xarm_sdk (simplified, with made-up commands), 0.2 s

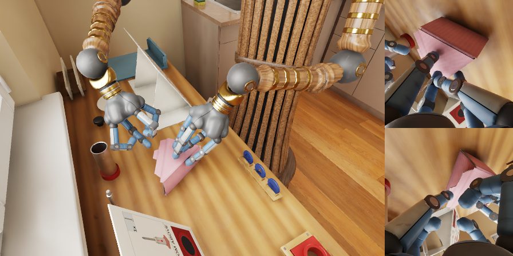R 678 -235 100, 8 53 -84, 13 83 54, 16, tips 0 -1 179, 34 0 132, 0 35 132, -34 0 132. L 644 -113 85, 40 -44 -81, -79 28 -54, 0, tips 0 -27 161, 35 -6 190, -1 -35 190, -33 -3 190. Base. Camera 1064 135 646, -64 -34 -69, -44 90 -4
right.set_servo_cartesian([677.7, -235.1, 99.9, 147.6, -0.2, 171.1])
right.set_gripper_position(68)
right.move_thumb(0.0, -0.7, 178.9)
right.move_index(33.7, 0.2, 132.3)
right.move_middle(-0.2, 34.7, 131.8)
right.move_ring(-34.0, 0.1, 132.4)
left.set_servo_cartesian([644.1, -113.4, 84.9, -145.9, -13.5, -118.6])
left.set_gripper_position(0)
left.move_thumb(0.0, -27.4, 160.6)
left.move_index(34.7, -6.3, 190.2)
left.move_middle(-0.6, -35.3, 189.8)
left.move_ring(-32.9, -3.0, 190.2)
base.move(0.0, 0.0, 0.0)

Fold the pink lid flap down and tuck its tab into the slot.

right.set_servo_cartesian([683.0, -226.2, 97.4, 147.0, -0.2, 177.4])
right.set_gripper_position(64)
right.move_thumb(0.0, -0.2, 178.8)
right.move_index(33.6, 0.2, 132.6)
right.move_middle(-0.2, 34.9, 131.6)
right.move_ring(-34.4, -0.1, 132.4)
left.set_servo_cartesian([643.6, -113.3, 80.2, -146.4, -12.9, -118.6])
left.move_thumb(0.0, -28.8, 159.2)
left.move_index(28.2, 3.6, 188.8)
left.move_middle(-0.6, -34.2, 190.0)
left.move_ring(-33.4, -4.1, 190.2)
